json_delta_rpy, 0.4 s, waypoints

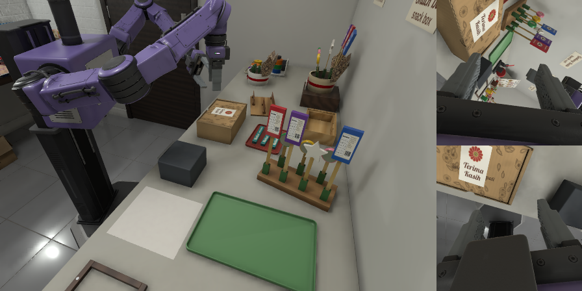R 542 -61 228, 0 0 -100, 20 -98 0, 75. L 501 106 183, 52 -78 -35, 40 -14 91, 76. Base. Camera 581 -823 523, -2 80 -60, 100 4 2

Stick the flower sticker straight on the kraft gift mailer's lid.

{"done": true}
